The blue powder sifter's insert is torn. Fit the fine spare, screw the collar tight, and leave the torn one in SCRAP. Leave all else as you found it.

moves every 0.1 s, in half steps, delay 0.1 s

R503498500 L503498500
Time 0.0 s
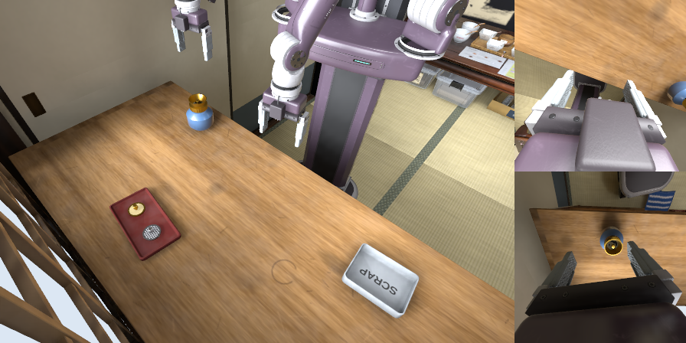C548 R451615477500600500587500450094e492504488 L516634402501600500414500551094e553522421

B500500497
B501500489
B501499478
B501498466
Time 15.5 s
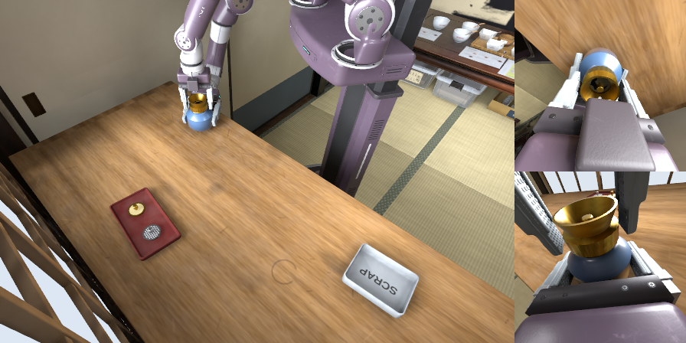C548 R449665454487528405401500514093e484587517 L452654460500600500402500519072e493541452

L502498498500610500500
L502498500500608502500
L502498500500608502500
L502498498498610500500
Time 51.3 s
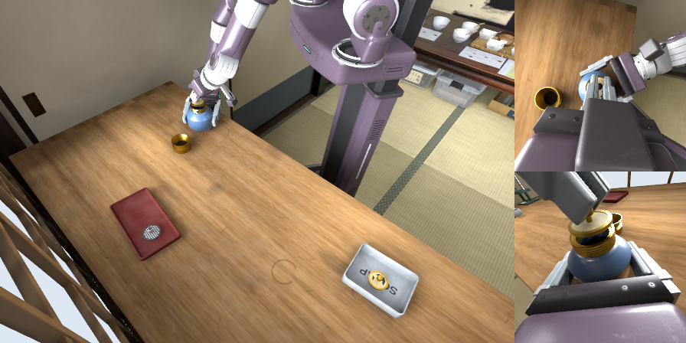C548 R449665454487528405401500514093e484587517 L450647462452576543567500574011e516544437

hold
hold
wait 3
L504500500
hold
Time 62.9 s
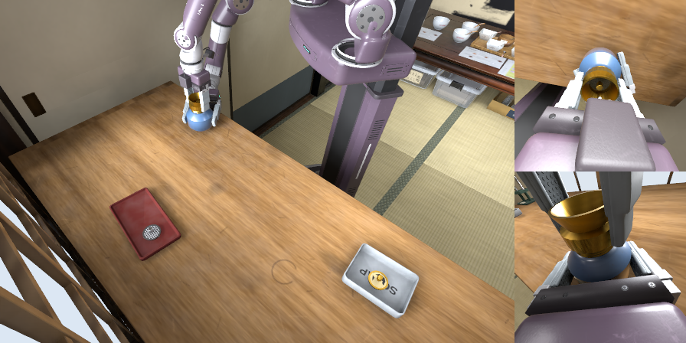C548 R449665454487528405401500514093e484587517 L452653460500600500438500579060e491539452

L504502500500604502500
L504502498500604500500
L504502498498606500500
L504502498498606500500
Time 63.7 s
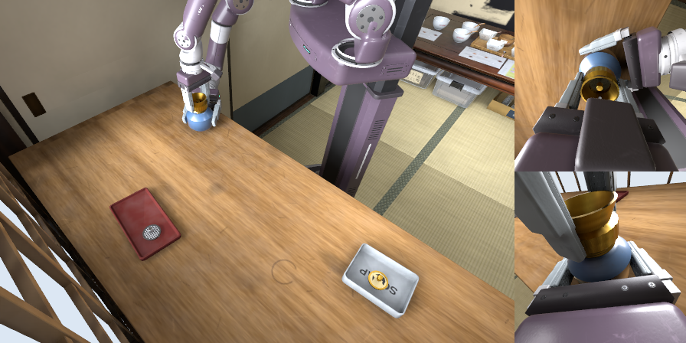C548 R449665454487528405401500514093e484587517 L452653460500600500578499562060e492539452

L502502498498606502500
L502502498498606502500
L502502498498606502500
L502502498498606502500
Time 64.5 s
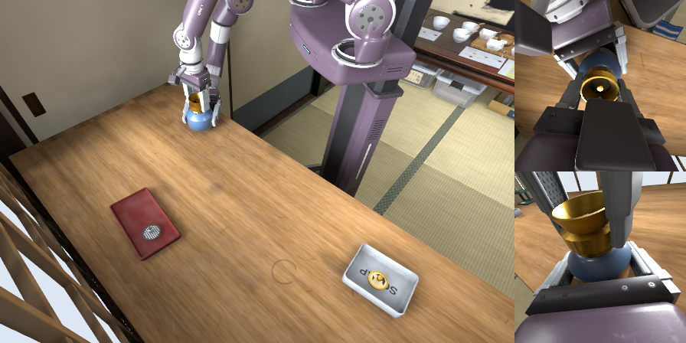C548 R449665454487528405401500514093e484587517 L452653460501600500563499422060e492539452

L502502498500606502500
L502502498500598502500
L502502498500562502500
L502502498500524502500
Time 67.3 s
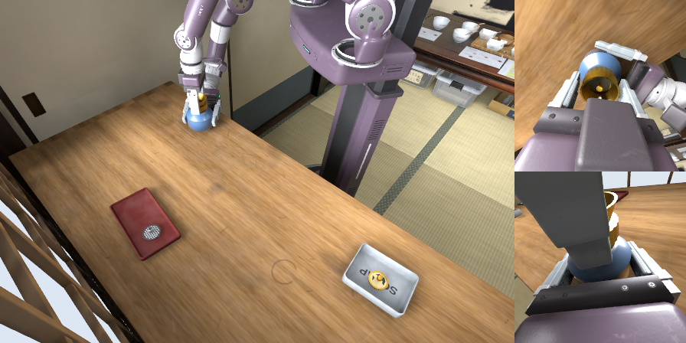C548 R449665454487528405401500514093e484587517 L452654460500600500487500599072e492539452

L502498500500388500500
L502498498500388500500
L502498498502390500500
L502498500502390502500
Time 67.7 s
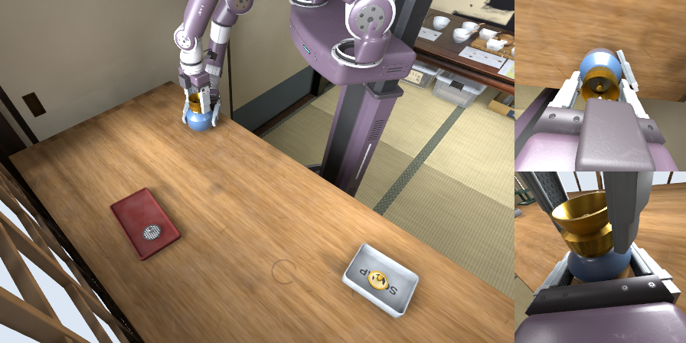C548 R449665454487528405401500514093e484587517 L452654460500600500418500557072e492540452

L502498500500396500500
L502498500500434500500
hold
hold
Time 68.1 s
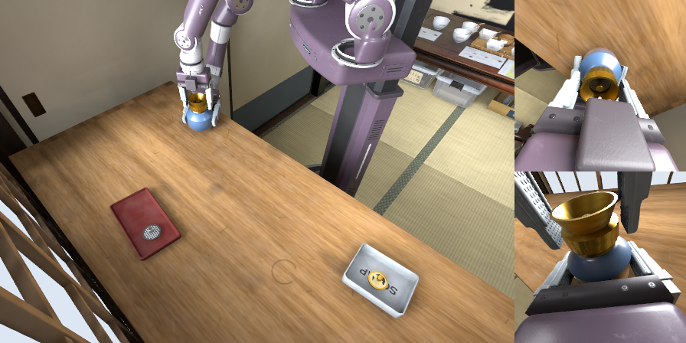C548 R449665454487528405401500514093e484587517 L452654460500600500400500510072e492540452

L502498500500500500460
L502498500500500500460
L504498498500500500460
L502498498500500500490
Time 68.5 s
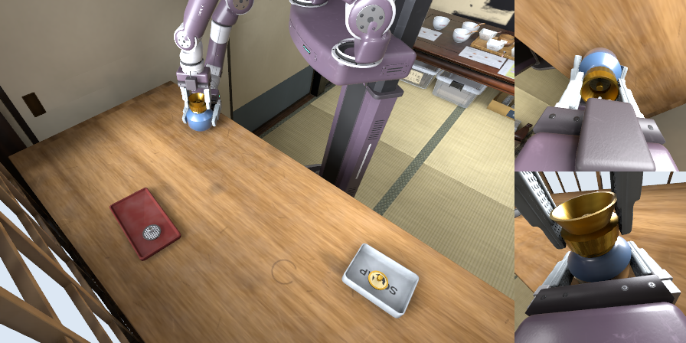C548 R449665454487528405401500514093e484587517 L452654460500600500400500510060e492540452

L502498498500508500490
L502498498500548500490
L502498500500588502500
L502498500500606502500
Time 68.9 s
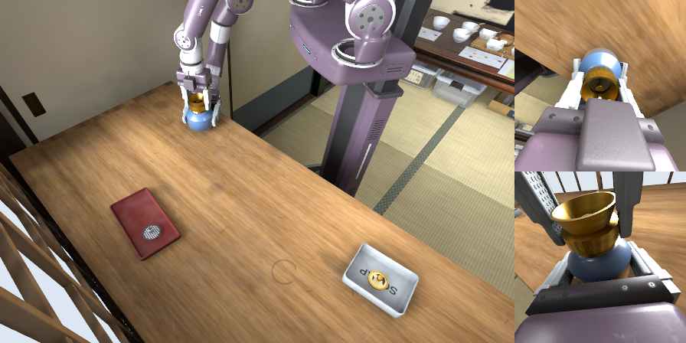C548 R449665454487528405401500514093e484587517 L452654460500600500409500542060e492540452

L502498500498610500500
L502498498498612500500
L502498498500612502500
L502498498500612502500
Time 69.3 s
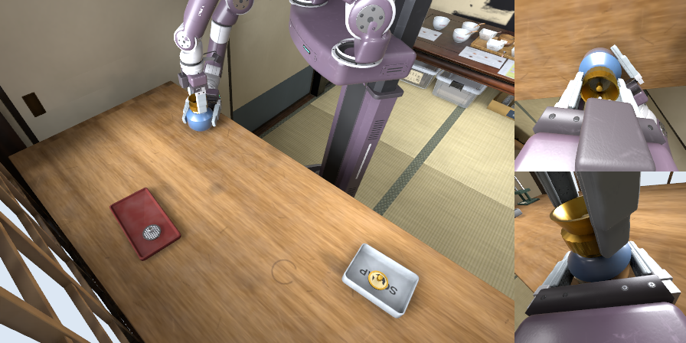C548 R449665454487528405401500514093e484587517 L452654460500600501470500595060e492540452

L502498500498612502500
L502498500498612502500
L502498498498612500500
L502498498498610500500
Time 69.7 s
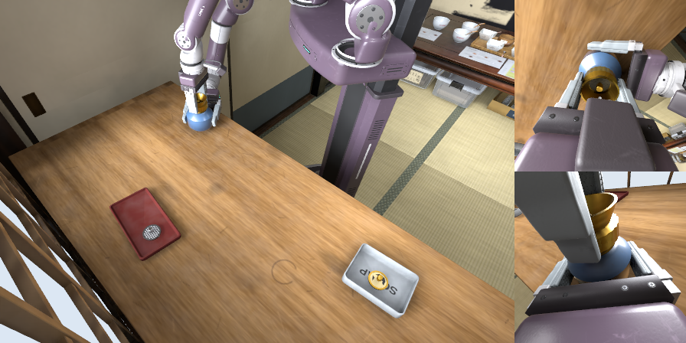C548 R449665454487528405401500514093e484587517 L452654460501600500551500586060e492540452

L502498498500610502500
L502498498500612502500
L502498500498612502500
L502498500498612502500
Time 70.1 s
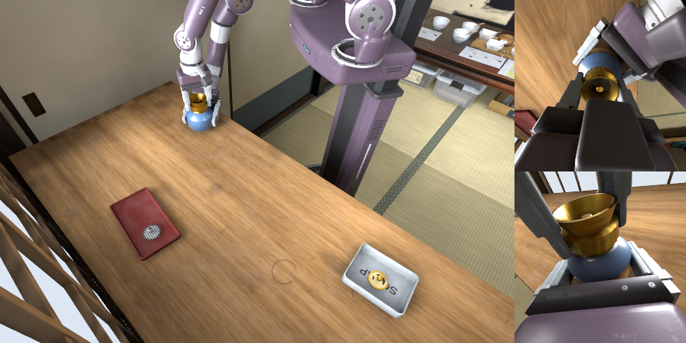C548 R449665454487528405401500514093e484587517 L452654460501600500598499520060e492540452

L502498498500612502500
L502498498500612502500
L502498500500612502500
L502498500498610502500
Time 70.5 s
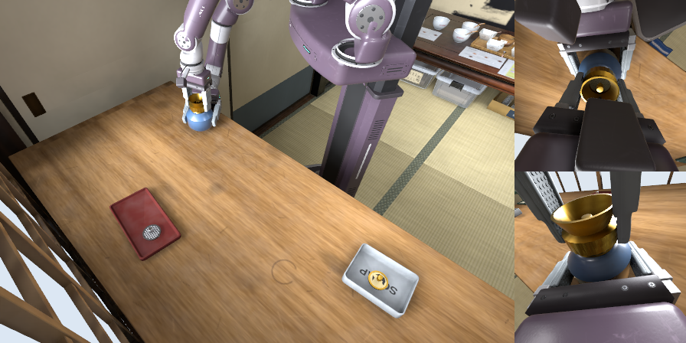C548 R449665454487528405401500514093e484587517 L452654460500600500580500440060e492540452

L502498500500610502500
L502498498500612502500
L502498498500604500500
L502498500500566500500
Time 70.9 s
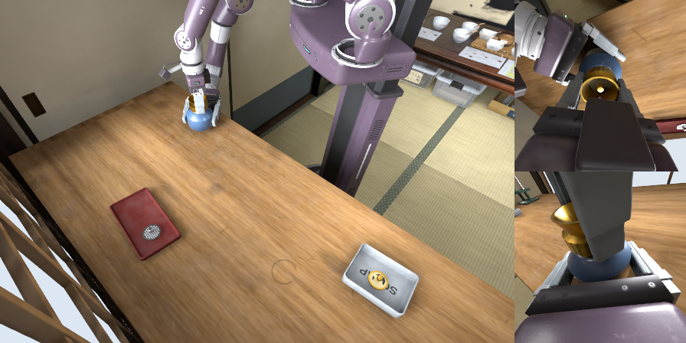C548 R449665454487528405401500514093e484587517 L452654460500600500512500401060e492540452

hold
hold
hold
L502498498500500502512
hold
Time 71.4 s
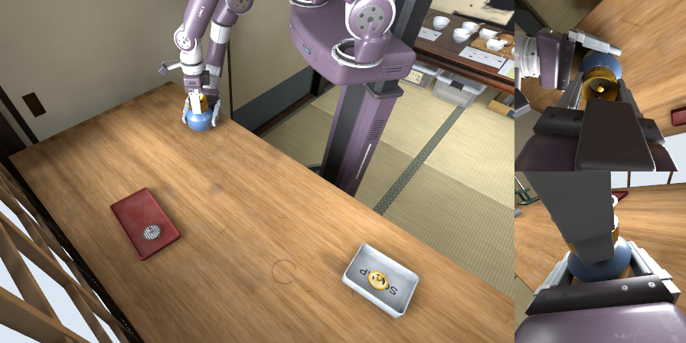C548 R449665454487528405401500514093e484587517 L452654460500600500501500400060e493540452

hold
L502498500
L502498500500474500500
L502498500502430500500
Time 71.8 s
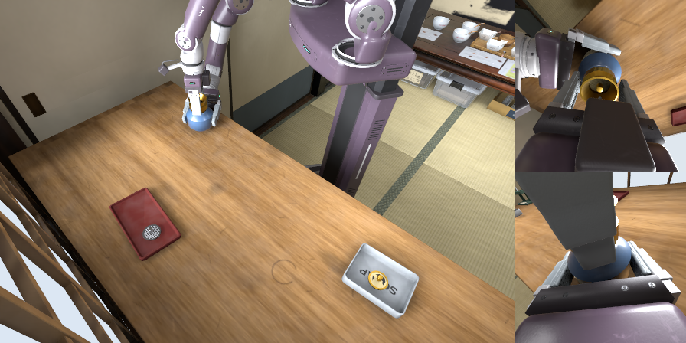C548 R449665454487528405401500514093e484587517 L452654460500600500503500400072e493540452

L502498500502400500500
L502498500500390500500
L502498500500388500500
L502498500502388500500
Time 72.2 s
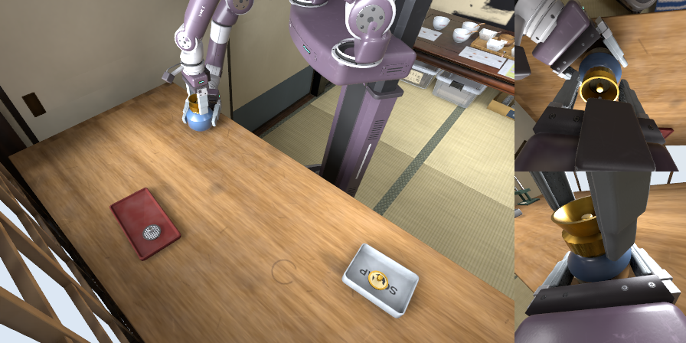C548 R449665454487528405401500514093e484587517 L452654460500600500569500428072e493540452

L502498498502388500500
L502498498500390500500
L502498500500390500500
L502500500502388500500
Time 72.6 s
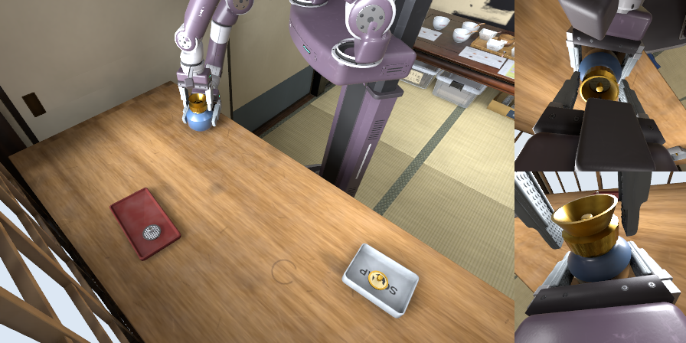C548 R449665454487528405401500514093e484587517 L452654460500600500600500503072e493540452

L502500498502388500500
L502498498500388498500
L504498500500388498500
L504498500502388500500
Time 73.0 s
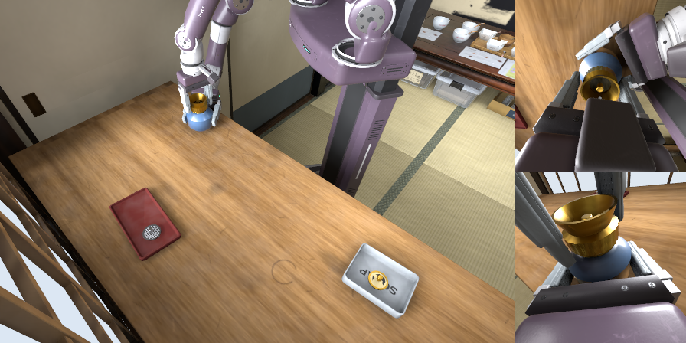C548 R449665454487528405401500514093e484587517 L452654460500600500564500577072e493540452

L502498500502390500500
L502498500500390500500
L502498500500388500500
L502498500502388500500
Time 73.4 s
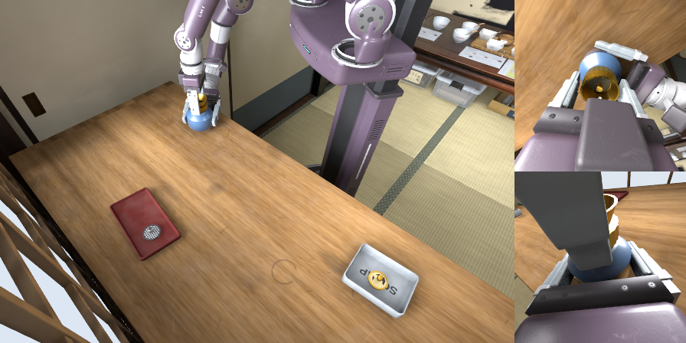C548 R449665454487528405401500514093e484587517 L452654460500600500487500599072e493540452

L502498498502390500500
L502498498500390500500
L502498500500388500500
L502498500500388500500
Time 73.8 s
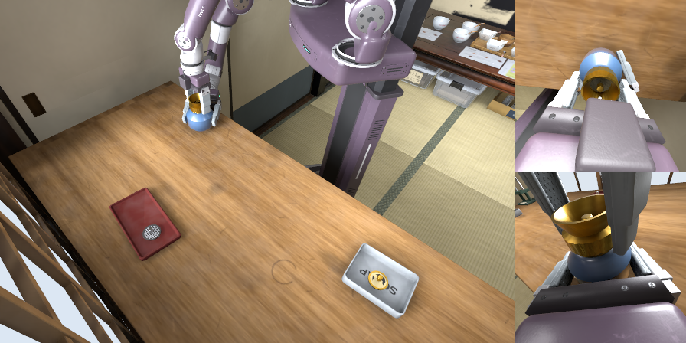C548 R449665454487528405401500514093e484587517 L452654460500600500418500557072e493540452

L500498500500414502500
L500498500500458502500
L502498500
hold
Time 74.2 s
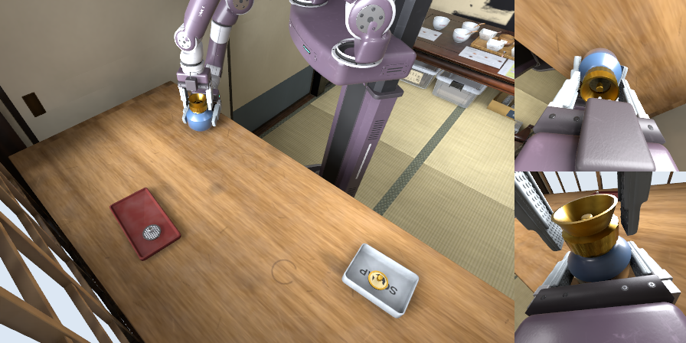C548 R449665454487528405401500514093e484587517 L452654460500600500400500510072e493540452

L502498498500500500460
L502498498500500500460
R502498500 L502498500500500500460
L502498500500500500490
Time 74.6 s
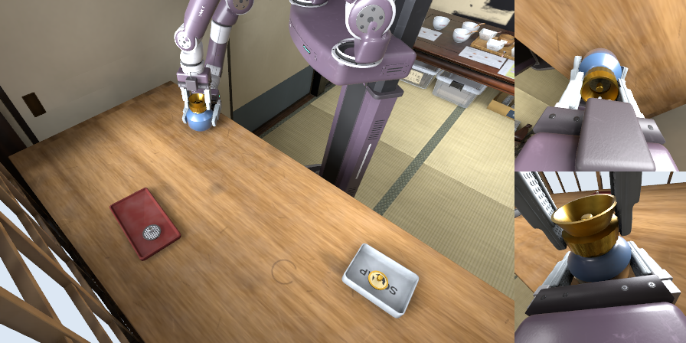C548 R449665454487528405401500514093e484587517 L452654460500600500400500510060e493540452

L502498500500526500490
L502498500500570500490
L502498500500600500500
L502498500500610500500
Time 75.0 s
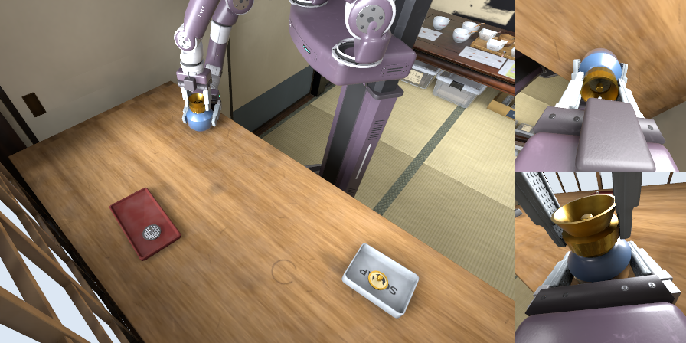C548 R449665454487528405401500514093e484587517 L452654460500600500409500542059e493540452

L504498500500612500500
L504498500498612500500
L504498500498612500500
L502498498498612500500
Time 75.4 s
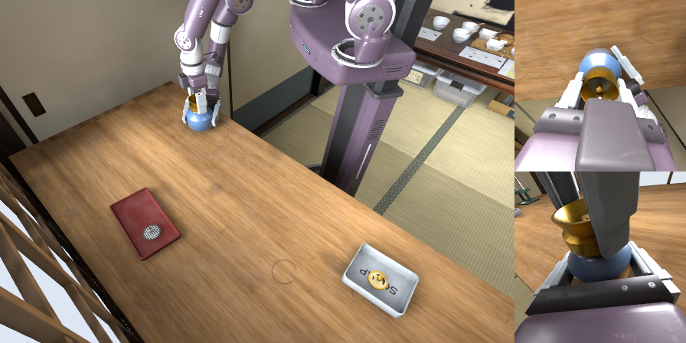C548 R449665454487528405401500514093e484587517 L452654460500600500471500596059e493541452

L502498498500610500500
L502498498500610500500
L504498498498612502500
L502498498498612502500
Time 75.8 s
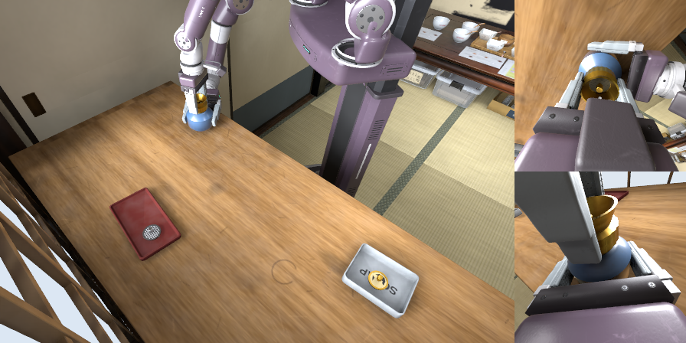C548 R449665454487528405401500514093e484587517 L452654460500600501551499586059e493541452

L502498498498612500500
L502498498498612500500
L502498498498612502500
L502498498498612502500
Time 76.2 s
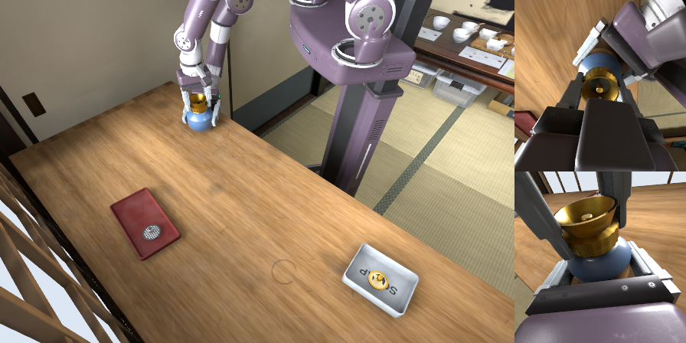C548 R449665454487528405401500514093e484587517 L452654460501600501598499519059e493541452

L502498498498610502500
L502498498498610502500
L502498498498612502500
L502498498500612502500
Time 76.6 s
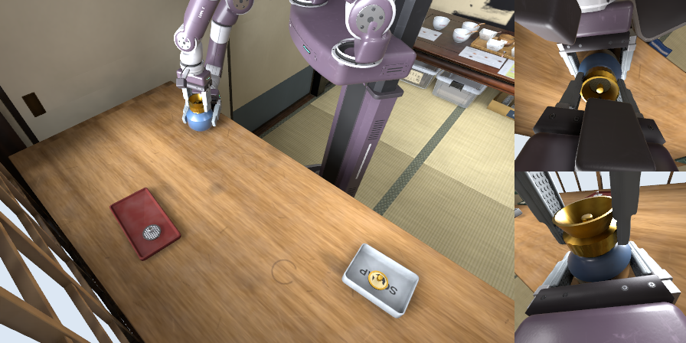C548 R449665454487528405401500514093e484587517 L452654460501600500580499440059e493541452

L502498498500612502500
L502498498500610502500
L502498500500586502500
L502498500500542502500
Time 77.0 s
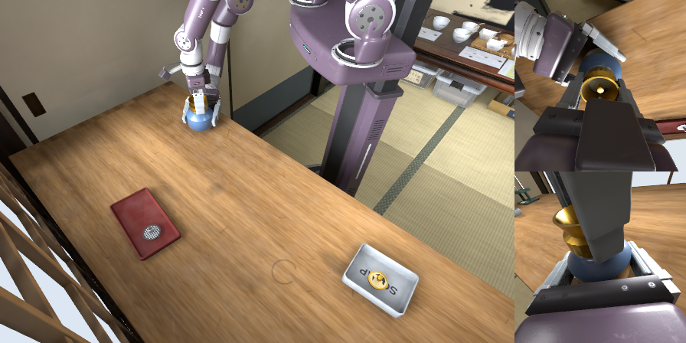C548 R449665454487528405401500514093e484587517 L452655460501600500512500401059e493541452

hold
hold
L502498498500500500513
hold
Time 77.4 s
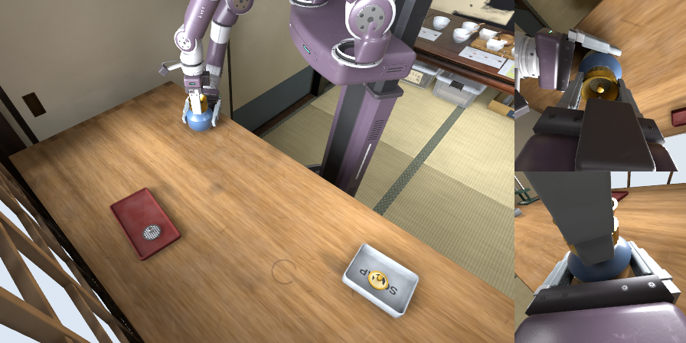C548 R449665454487528405401500514093e484587517 L452655460501600500501500400059e493541452

hold
hold
hold
hold
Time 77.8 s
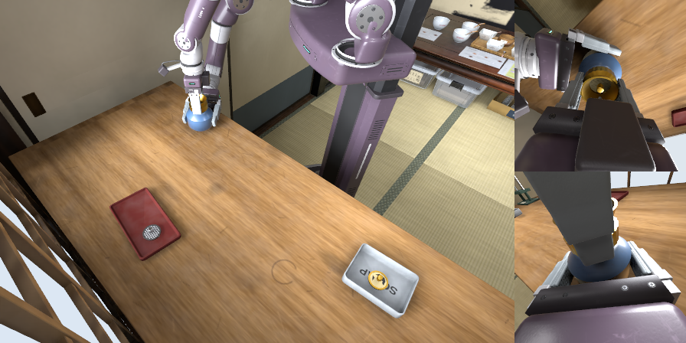C548 R449665454487528405401500514093e484587517 L452655460501600500501500400072e493541452

L502498500500492502500
L502498500500454502500
L500498500502412500500
L500498500502392500500
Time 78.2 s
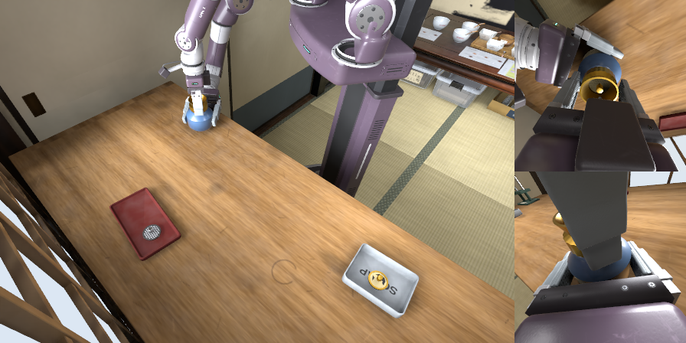C548 R449665454487528405401500514093e484587517 L452654460500600500534500406072e493541452

L502498500500388500500
L502498500500388500500
L502498500500388500500
L502498500500388500500
